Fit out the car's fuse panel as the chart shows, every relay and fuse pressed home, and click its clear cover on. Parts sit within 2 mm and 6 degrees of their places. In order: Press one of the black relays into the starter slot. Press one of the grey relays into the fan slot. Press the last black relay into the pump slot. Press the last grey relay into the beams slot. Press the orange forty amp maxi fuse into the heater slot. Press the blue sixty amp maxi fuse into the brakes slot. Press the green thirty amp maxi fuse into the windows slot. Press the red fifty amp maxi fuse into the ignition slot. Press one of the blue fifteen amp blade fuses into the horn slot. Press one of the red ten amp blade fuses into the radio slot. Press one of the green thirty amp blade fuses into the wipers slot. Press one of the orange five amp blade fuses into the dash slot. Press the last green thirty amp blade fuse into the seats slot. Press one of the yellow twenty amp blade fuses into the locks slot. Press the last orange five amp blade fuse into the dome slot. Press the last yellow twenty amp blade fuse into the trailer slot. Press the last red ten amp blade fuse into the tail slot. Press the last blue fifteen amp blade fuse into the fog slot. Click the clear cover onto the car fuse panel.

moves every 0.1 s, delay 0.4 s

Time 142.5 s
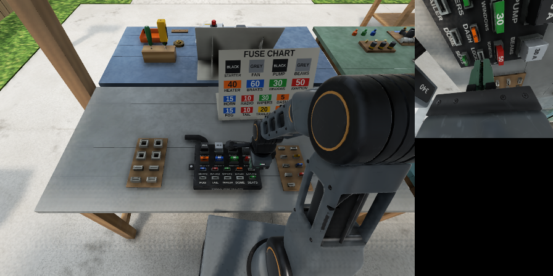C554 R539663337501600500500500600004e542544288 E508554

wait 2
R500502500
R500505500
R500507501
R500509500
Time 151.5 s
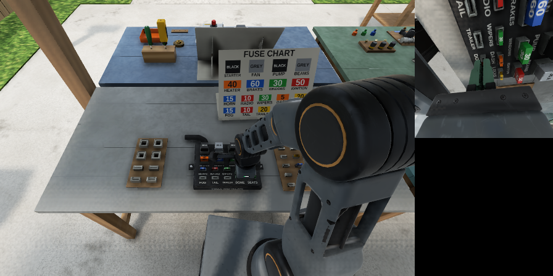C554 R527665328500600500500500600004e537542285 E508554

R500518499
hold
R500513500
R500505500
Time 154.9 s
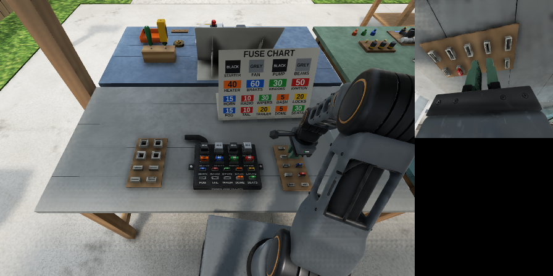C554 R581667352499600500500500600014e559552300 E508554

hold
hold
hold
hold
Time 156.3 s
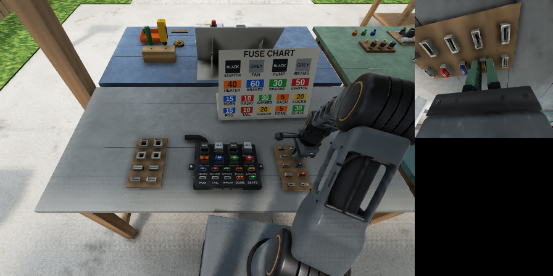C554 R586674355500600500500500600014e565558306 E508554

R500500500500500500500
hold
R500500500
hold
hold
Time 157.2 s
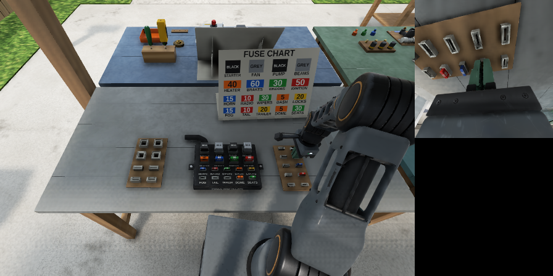C554 R586674355500600500500500600004e564558306 E508554

R499488500
R495480498
R489476496
R477476491
R466479487
R456486484
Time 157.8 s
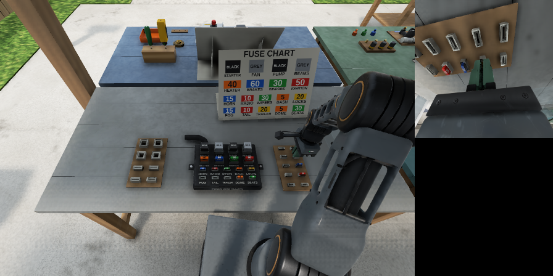C554 R586671355500600500500500600004e564557305 E508554

R451493482
R449498481
R449500481500500501500
R449500481
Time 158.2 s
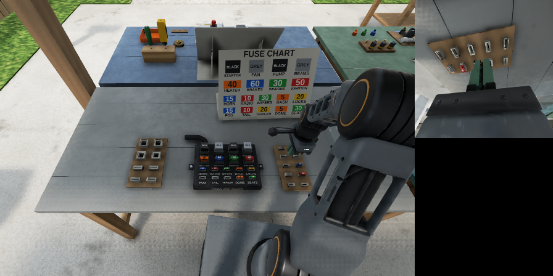C554 R575661351501600500500500600004e557550297 E508554

R449500482
R449500482
R448501481
R449503481
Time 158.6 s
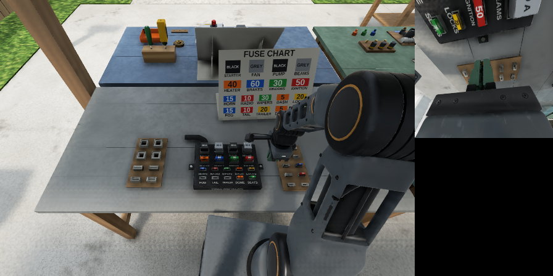C554 R554660342501600500500500600004e548545290 E508554

R451506482
R458508485
R468508489
R481506494
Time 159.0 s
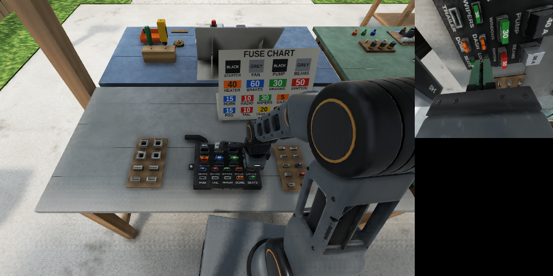C554 R532660335501600500500500600004e540542285 E508554

R491503498500500501500
hold
R500501500
hold
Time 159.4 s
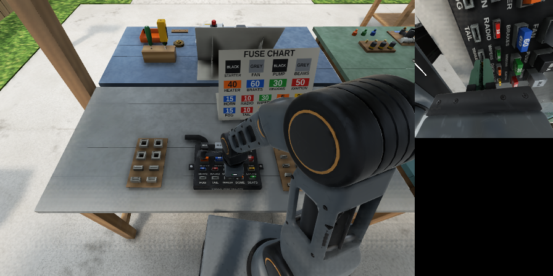C554 R517663329501600500500500600004e533542284 E508554

hold
hold
R501501500
R501502500
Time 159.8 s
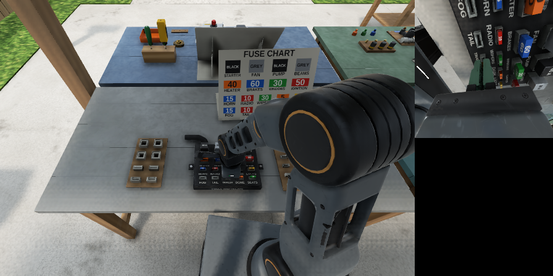C554 R515664329500600500500500600004e532543285 E508554

R501503500
R501504500
R500506500
R500508500
R500511500
R500514500
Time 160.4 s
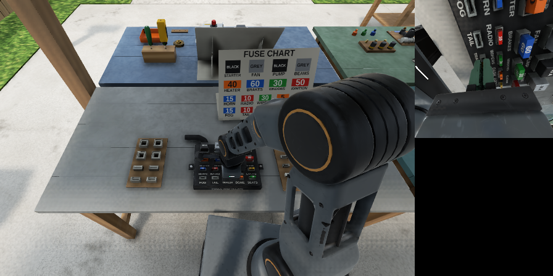C554 R516664329500600500500500600004e532543285 E508554

R500517500
R500519499
hold
R501514499
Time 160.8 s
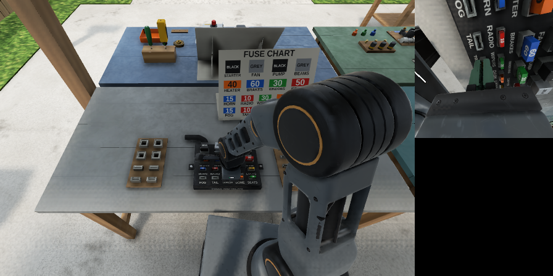C554 R516667329500600500500500600004e531544288 E508554

R501506500
R500499500
R500498500
hold
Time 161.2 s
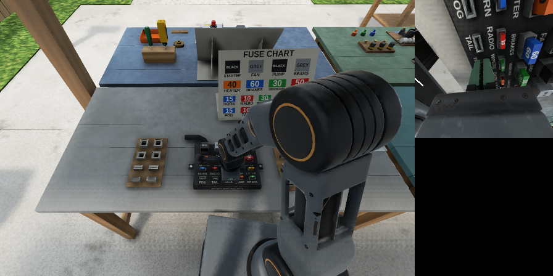C554 R515668329500600501500499600004e530545290 E508554

hold
R500497500500500500510
hold
hold
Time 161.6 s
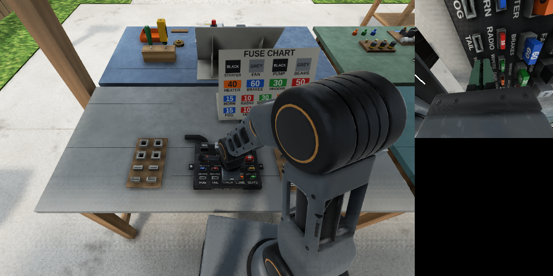C554 R516668328500600500500500600004e531544288 E508554

hold
hold
hold
R501499500
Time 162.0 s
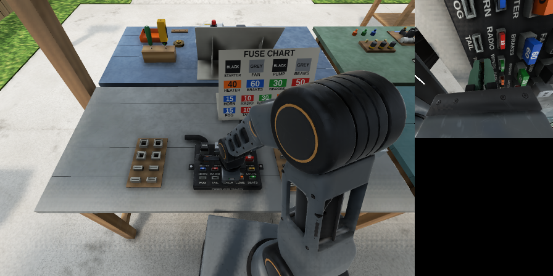C554 R516668328500600500500500600011e531545289 E508554

R501496500
R502492500
R506490500
R516492501
R528496502
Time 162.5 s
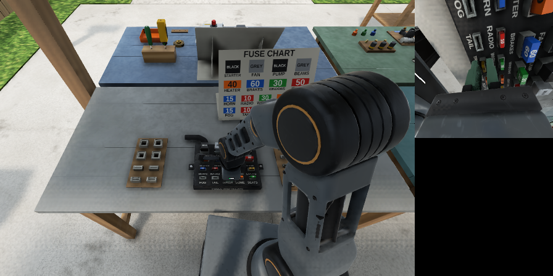C554 R516667328500600500500500600014e531544288 E508554

R539499504
R546500504
R550500504500500499500
R552500504
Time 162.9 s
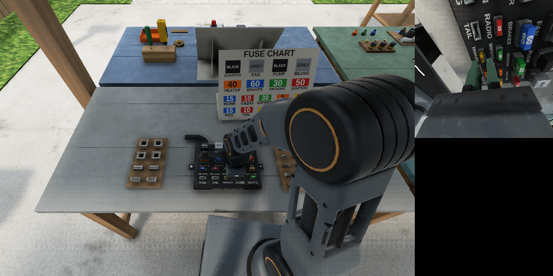C554 R520664329500600500500500600014e534543285 E508554

R552500505
R552500505
R553501505
R552502504
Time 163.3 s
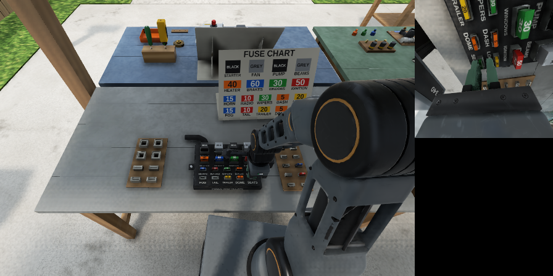C554 R540663330499600500500500600014e541542284 E508554

R552505505
R551509505
R546512504
R538513503
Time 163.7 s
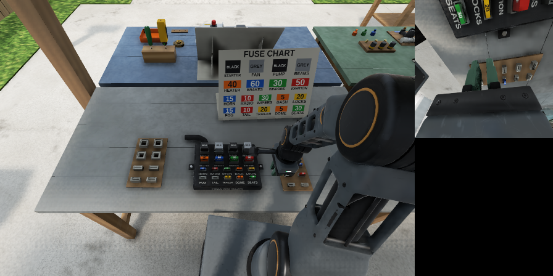C554 R561663332499600500500500600014e549543286 E508554

R526510502
R514506502
R505503501500500499500
hold
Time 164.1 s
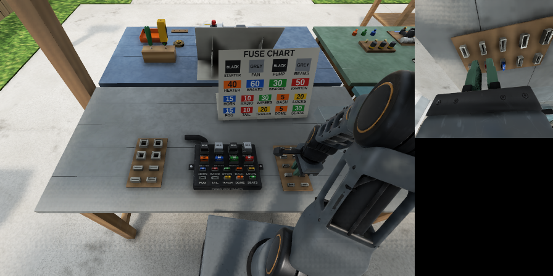C554 R581667334499600500500500600014e559546291 E508554

hold
hold
hold
hold
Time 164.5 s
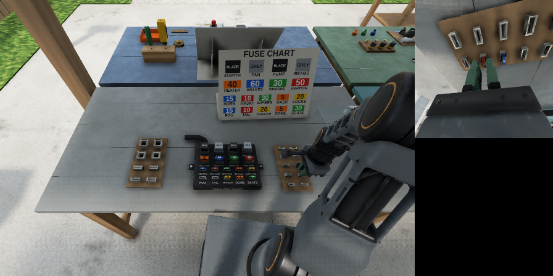C554 R586670335500600500500500600014e563549294 E508554

R500504500
R500508500
R500509500
R500508500
R500505500
hold
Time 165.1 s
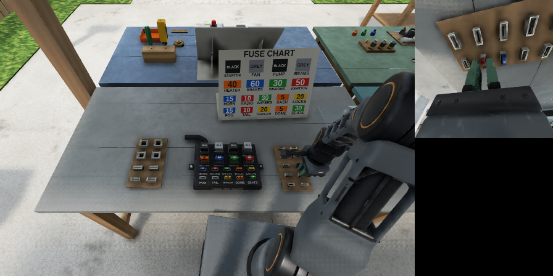C554 R586671335500600500500500600014e563549294 E508554

R500501500
R500501500500500500486
hold
hold
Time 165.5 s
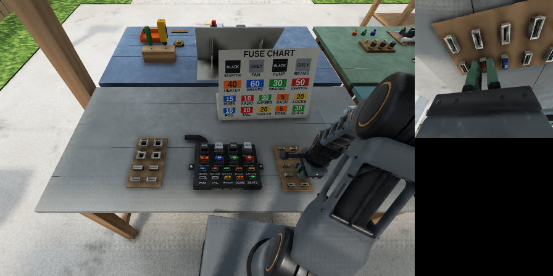C554 R586674335500600500500500600014e565551296 E508554

hold
hold
hold
hold
